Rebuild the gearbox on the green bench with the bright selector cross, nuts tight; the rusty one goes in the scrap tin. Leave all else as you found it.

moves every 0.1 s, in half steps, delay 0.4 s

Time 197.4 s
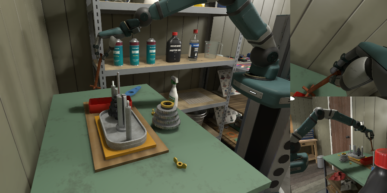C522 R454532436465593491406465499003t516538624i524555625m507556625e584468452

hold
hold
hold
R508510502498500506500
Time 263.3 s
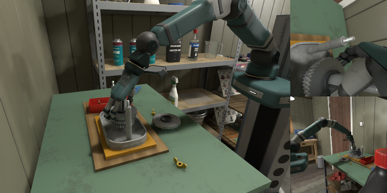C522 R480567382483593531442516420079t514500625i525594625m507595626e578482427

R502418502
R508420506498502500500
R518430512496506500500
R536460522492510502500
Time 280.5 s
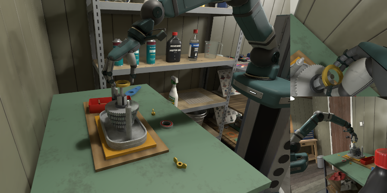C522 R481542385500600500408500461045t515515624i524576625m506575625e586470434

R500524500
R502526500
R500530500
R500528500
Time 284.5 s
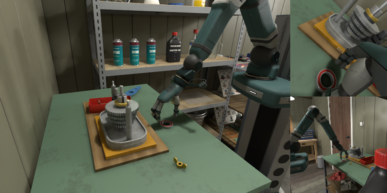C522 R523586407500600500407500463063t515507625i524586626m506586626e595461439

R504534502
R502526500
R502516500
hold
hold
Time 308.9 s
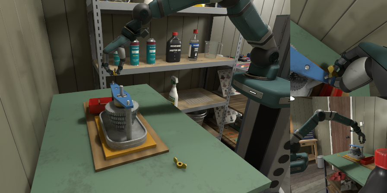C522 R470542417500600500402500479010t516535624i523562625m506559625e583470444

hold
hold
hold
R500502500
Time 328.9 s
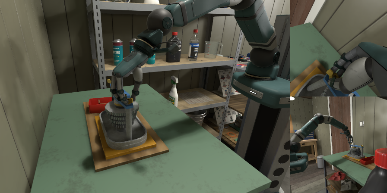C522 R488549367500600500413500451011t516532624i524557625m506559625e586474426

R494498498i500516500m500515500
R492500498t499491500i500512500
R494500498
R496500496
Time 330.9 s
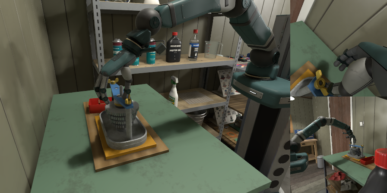C522 R481549369500600500411500454040t514522623i524577625m506578625e580480425

R470502466500498500500t505498500
R456500486500502500500t506501500
R454500512500506500500t506504500
R464500534500508500500t503507500
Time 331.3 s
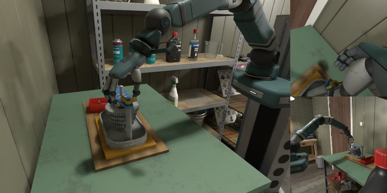C522 R486549362500600500414500449048t509515624i524577625m506578625e584476424

R486500546500506502500t498508500
R506502546500504502500t493507500
R510502536t487501500
Rt489494500
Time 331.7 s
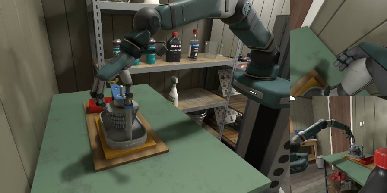C522 R479549360501600500413501451052t522510625i524577625m506578625e578486421

R504502504500500500500t489492500
R502502498t493493500
R502500498t495493500
R504500500t498494500
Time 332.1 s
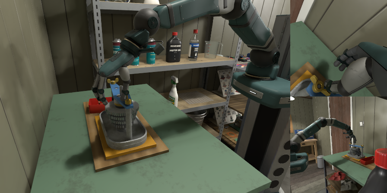C522 R478549368500600500411500454039t519523624i524577625m506578625e579482425

R520500504500498500500t500494501
R538500506t502495501
R542498490500496500500t503496501
R534498470500492500500t505498500
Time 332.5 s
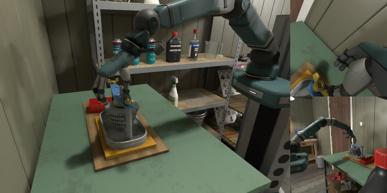C522 R478550368500600500411500454044t510518624i524577625m506578625e579481425

R512502456500492500500t506499500
R492502456t506500500
R470500468t506501500
R456500486t505503500
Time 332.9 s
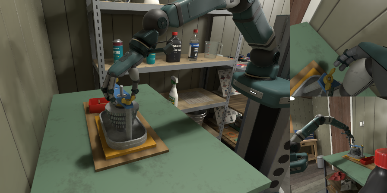C522 R486549367500600500412500452049t510514624i524577625m506578625e584476426

R456500512500504500500t503505500
R464500534500508500500t501507500
R486500546500508500500t497508500
R506502550500504502500t494507500
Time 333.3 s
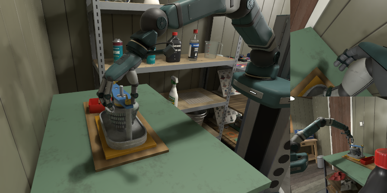C522 R483550359500600500414500449052t516510624i524577625m506578625e581481422

R530502538t491501500
R546502518t489495501
R548502490500496500500t491492501
R540502466500492500500t495491501
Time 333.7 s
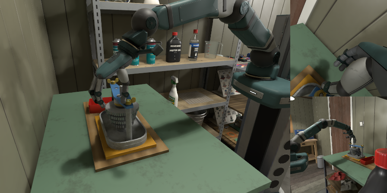C522 R477549365500600500411500453041t524521624i524577625m506578625e578485423

R516500454502492500500t498492500
R492500454500494498500t502494500
R472502468t504497500
R458500486500502500500t506501500
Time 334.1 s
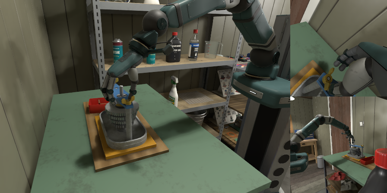C522 R485550367500600499412499452042t511520624i524577625m506578625e584476426

R456500512500504500500t506505500
R462502534500508502500t503508500
R484502548498508502500t497509500
R504502552500506502500t493508500
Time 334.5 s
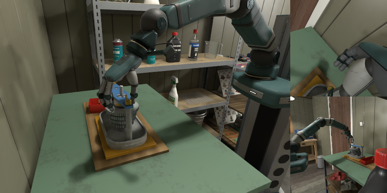C522 R483550359500600500414501449054t511508624i524577625m506578625e582481422

R526504542t486502500
R544506520502498500500t488495500
R548504492502494500500t489492500
R538502468500492500500t493492500
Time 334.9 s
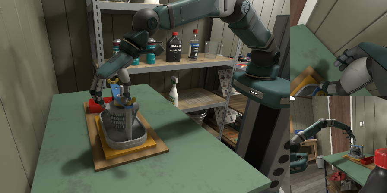C522 R478549365500600499411500454042t526521624i524577625m506578625e578485423

R518500462500494500500t498493501
R500500466500496500500t501494501
R496500480t504496501
Rt507499501
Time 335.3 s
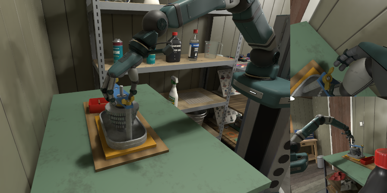C522 R485550367500600500412500452042t510520623i524577625m506578625e583476426

R500500498500500500500t508501501
R500500500t508503501
Rt506504500
R496498498t505505500
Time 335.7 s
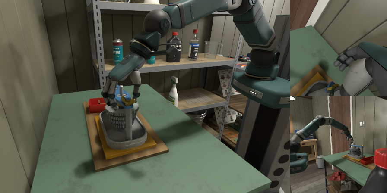C522 R486550362500600500414500450050t508512624i524577625m506578625e584478423

R492498496t504505499
R490500494t503505499
R490500494t502505499
R490498494t501505500
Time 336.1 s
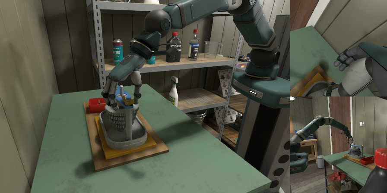C522 R486550361500600500414500449050t515513625i524577625m506578625e584478423

R490498496t500505500
R490500496
R488500498t499505500
R488500500t499506500
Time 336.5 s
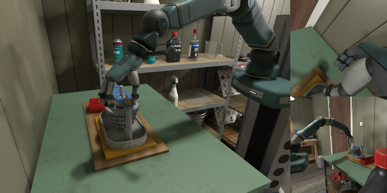C522 R484550360500600500414500449047t517515624i524577625m506578625e582480422

R486500502t498507499
R486500504
R486502504500502500500t497509499
R486500506t495510499
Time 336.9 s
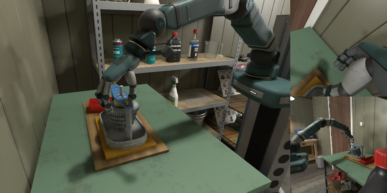C522 R482550359500600500414500449049t517514625i524577625m506578625e581482421

R486500508t494511499
R486500508t492512499
R486500512500502500500t490513498
R488502514t488515498
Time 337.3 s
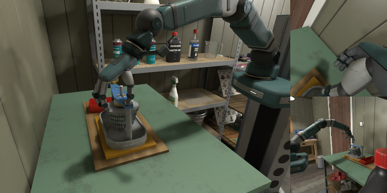C522 R481550360500600500413500450050t520512625i524577625m506578625e579484421

R488502514t486515498
R498500502500500500500t485515498 B500500500
Rt484515498
Rt482515497
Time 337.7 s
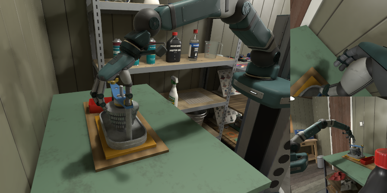C522 R479550361501600500412501452050t524512625i524577625m506578625e578485421

Rt481515496
Rt480516496
Rt479516496
R494500502t479516496
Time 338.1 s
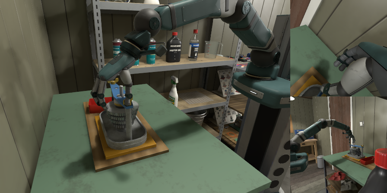C522 R479550361501600500412501452048t523515625i524577625m506578625e578485422

R502496496t478516495
R510488492500496502500t478516495
R508468494t479515495
R502442500
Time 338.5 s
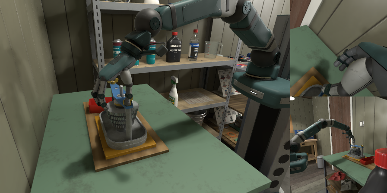C522 R480550361501600500412501452047t521515625i524577625m506578625e579485421

R504428512498502500500t485512495
R516438518496508498500t505497501
R530456524490514498500t515488504
R538478536488518498500t513488504
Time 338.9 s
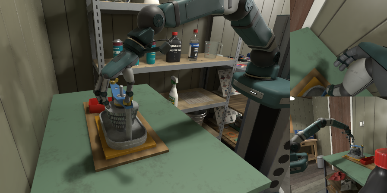C522 R482546359501600499413500451041t508521623i524577625m506578625e580483422

R542492544486522498500t510492502
R542494548484524498500
R542494550484524498500
R542494550484524496500t501499500
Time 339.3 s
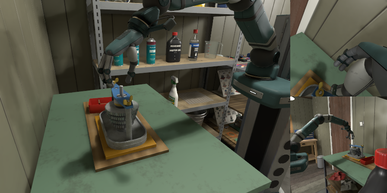C522 R485534365501600493409498459040t508522623i524577625m506578625e585475425

R542494552484524496500
R542492552484524498500
R542492550484522498500
R540494548484522498500
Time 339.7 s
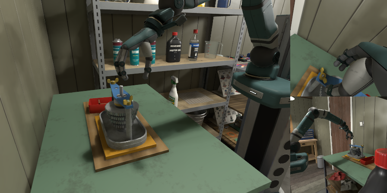C522 R495533374500598481403496475045t515517624i524577625m506578625e596462433

R542494548484524498500
R542494550482524498500
R542494550482524498500
R542494548484522498500
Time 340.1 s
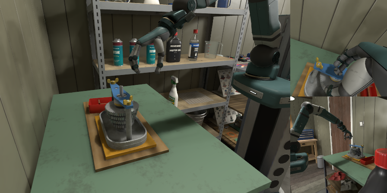C522 R504531385498595469400495493046t515517624i524577625m506578625e607454441

R542494548484522498500
R540494546484522498500
R532496536486518498500
R522498524492512498500
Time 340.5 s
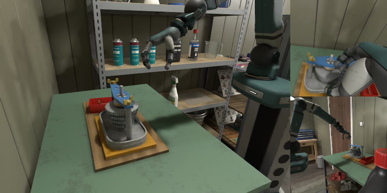C522 R512530395492590457401497512046t515517624i524577625m506578625e618449447

R510500514496506500500
R504500506498502500500
R502500502
hold
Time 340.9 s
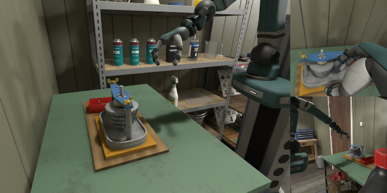C522 R520529403486584448404500527046t515517624i524577625m506578625e629446452

hold
hold
hold
hold
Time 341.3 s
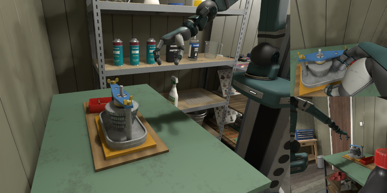C522 R521529404485584447404501528046t515517624i524577625m506578625e631446453

hold
hold
hold
hold
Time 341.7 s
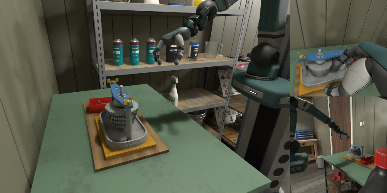C522 R521529404485584447404501528046t515517624i524577625m506578625e631446453

hold
hold
hold
hold
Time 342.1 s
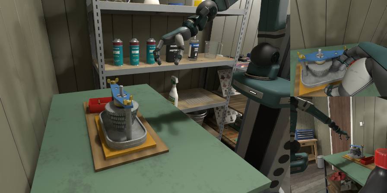C522 R521529404485584447404501528046t515517624i524577625m506578625e631446453

done
